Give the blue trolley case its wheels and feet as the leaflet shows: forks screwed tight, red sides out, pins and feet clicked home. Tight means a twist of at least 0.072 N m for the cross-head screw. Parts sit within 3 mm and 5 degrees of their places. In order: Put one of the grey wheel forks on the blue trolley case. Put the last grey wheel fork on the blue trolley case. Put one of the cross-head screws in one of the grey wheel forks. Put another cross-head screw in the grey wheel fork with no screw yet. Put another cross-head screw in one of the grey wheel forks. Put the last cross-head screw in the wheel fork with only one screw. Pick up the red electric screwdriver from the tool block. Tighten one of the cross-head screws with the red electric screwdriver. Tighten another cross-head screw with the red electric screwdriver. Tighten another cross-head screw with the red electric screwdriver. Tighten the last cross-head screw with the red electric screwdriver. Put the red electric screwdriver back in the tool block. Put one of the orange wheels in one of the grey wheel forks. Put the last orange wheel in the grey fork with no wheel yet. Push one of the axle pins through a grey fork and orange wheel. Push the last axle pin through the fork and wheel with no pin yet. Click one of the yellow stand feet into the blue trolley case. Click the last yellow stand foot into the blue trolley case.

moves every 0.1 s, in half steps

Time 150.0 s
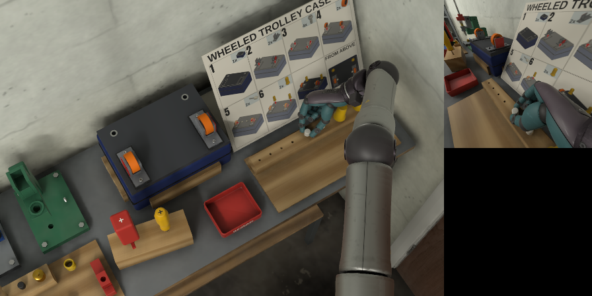C566 R550879434471581450414500551005t515531625i516559627m507544575r490540566l479539560e567791378

Rt501507498i501494498m500500499r500500499l500500499
Rt501513496i501491496m500500497r500500497l500500497
Rt501512497l501500497
Rm500500497r500500497
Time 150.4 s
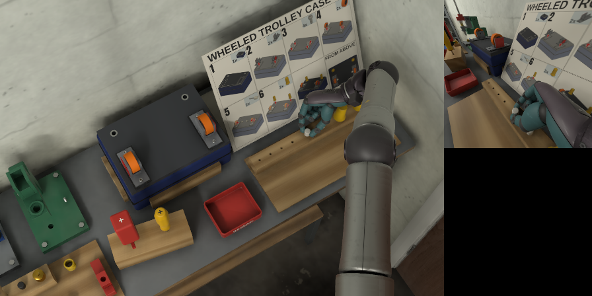C566 R550879434471581449414500551003t515533625i516558626m507544572r490540563l479539557e567791378

Rm500500497r500500497l501501497
Rm500500497
Rm500500497r500500497
Rm500500497r500500497l500500498
R499496497
R499482497m500500497r500501497l500500498
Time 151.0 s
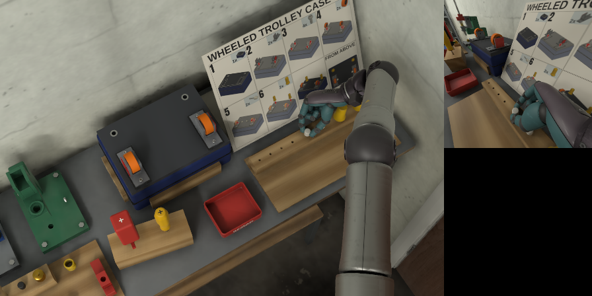C566 R550879434471581449414500551003t515533625i516558626m507544567r490540559l479540553e567791378

R499464497
R501448498m500500497l500501498e503464495
R498438499
R495428497506502494500m500501497r499501499
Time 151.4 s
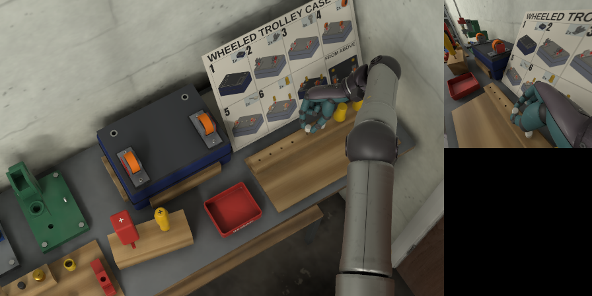C566 R550872434470581450414500551003t515533625i516559626m507544564r490541557l478541551e567785377

R488416493513504489500
R470400488523506483500
R452390480529508477500r500502499l500501500
R427394475535510471500
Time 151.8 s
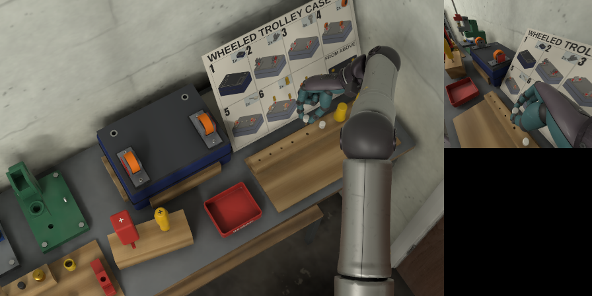C566 R546856433476588460416502554004t515533625i516559626m507545562r490542556l478541551e559764371

R410404468537510468500e411348402
R393422465538512464500
R385436460540512461500
R378452459540512458500
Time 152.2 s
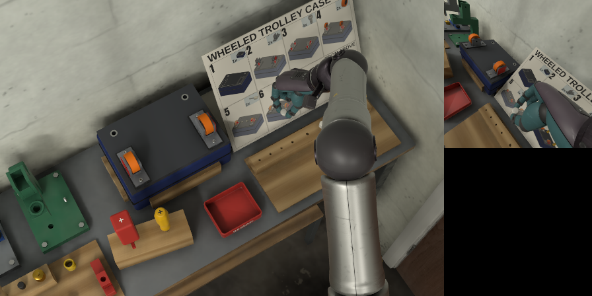C566 R529842428494598482420506560004t515533625i516559626m507545562r490543556l478542551e543740353

R376464460540512458500
R376476463538514457500
R378484464536514456500e388482398
R382492468533512457500e370508401
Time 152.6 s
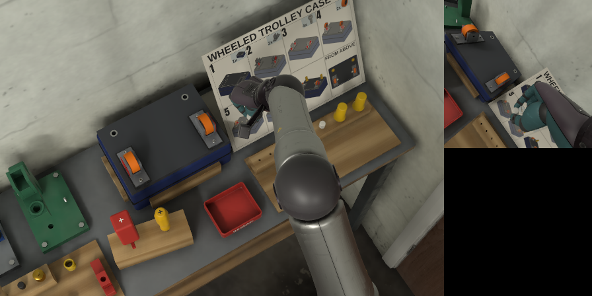C566 R509838423519598503428511568004t515533625i516559626m507545562r490543556l478542551e525730334

R388496471532510459500e350538399
R389504472530510459500e324574389
R383508471529510457500e309616374
R376516471529510457500e312658369
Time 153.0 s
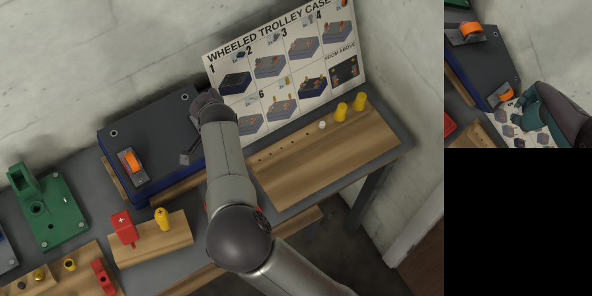C566 R491838419543589518436516575004t515533625i516559626m507545562r490543556l478542551e497740316

R371522473527510456500e339688379
R378534477526510457500e372708401
R396546485522510462500e408710435
R423558494518508469500e440694464
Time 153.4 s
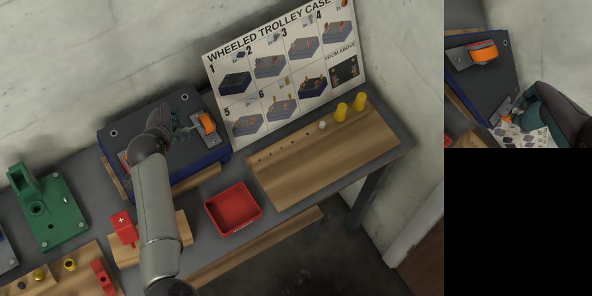C566 R470843415565571527445519581004t515533625i516559626m507545562r490543556l478542551e473773298

R464564507515506474500e465664492
R498562515512506479500e483634506
R523548520508504486500e492600509
R527530517505502491500
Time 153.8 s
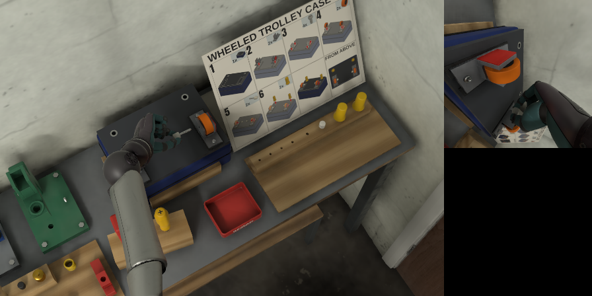C566 R467853418575559529451520585004t515533625i516559626m507545562r490543556l478542551e469798297

R520512509
R511502504
hold
Rt502510497
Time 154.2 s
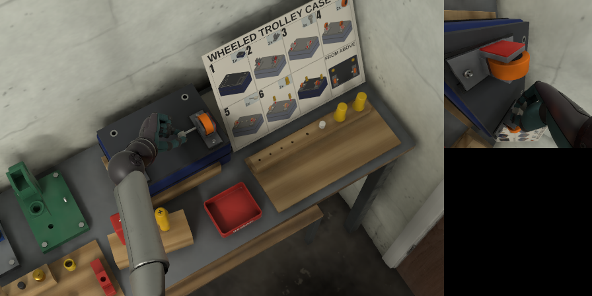C566 R469854419576558529452520585004t515533625i516559626m507545562r490543556l478542551e469802298

hold
hold
hold
R504498497e500512500
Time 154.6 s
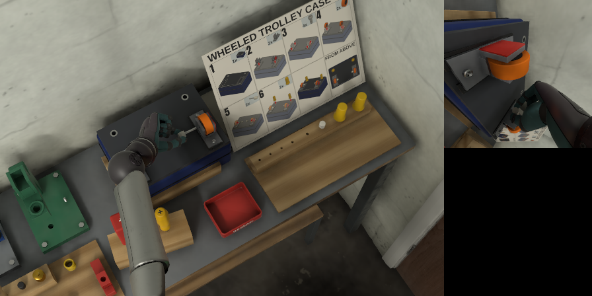C566 R469854419576558529452520585004t516533625i516559626m507545562r490543556l478542551e469802298

Re499510502
hold
hold
hold
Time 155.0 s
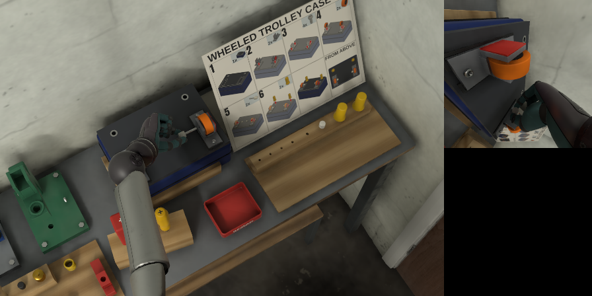C566 R469854419576558529452520585004t516533625i516559626m507545562r490543556l478542551e469803298

hold
R507502499500498500500
R509504500500496500500
R512504502500494500500
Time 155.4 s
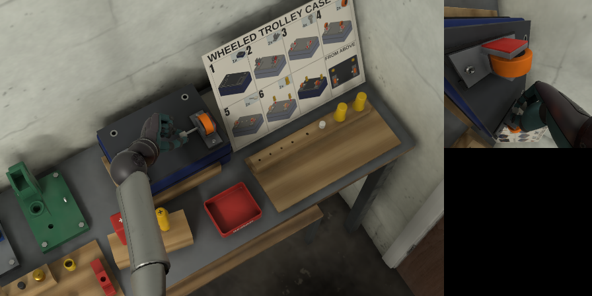C566 R470855419576558530451521584004t516533625i516559626m507545562r490543556l478542551e469803298

R514502503
R519500506
R518500508
R515498506
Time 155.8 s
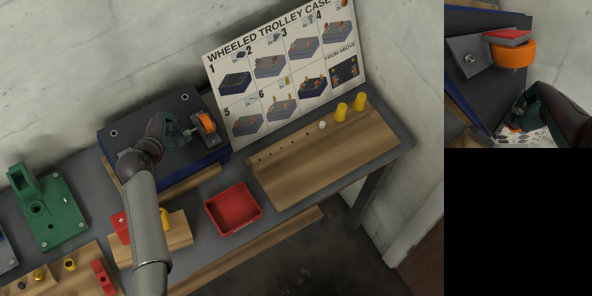C566 R473855421575558531449521584004t516533625i516559626m507545562r490543556l478542551e469802298

hold
hold
hold
R511498504t501513496i502487496m500500501
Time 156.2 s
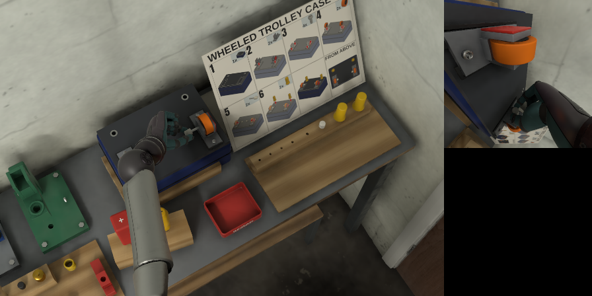C566 R473855421575558531449521584004t516533625i516559626m507545562r490543556l478542551e469802298

R522498510t502521492i504479492m500499502r500499501l501499501
R532498513t503529488i505472487m500499501
R535498515
R534498517i503471486r500501499l500501500
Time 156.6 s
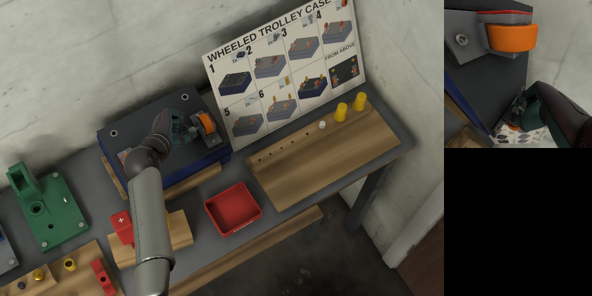C566 R476855423575558532449520583002t516535624i517558626m507544564r490542557l479541552e469801299

R538498519500500500500m500501499l500501499
R533498514
hold
hold
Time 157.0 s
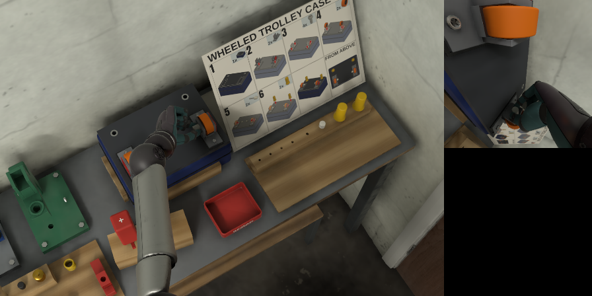C566 R478855424575558532448520583002t517534624i516558626m507545563r490543556l478542551e469799301

R519500506
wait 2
R514500503
R507500499
R502500497
R497500494
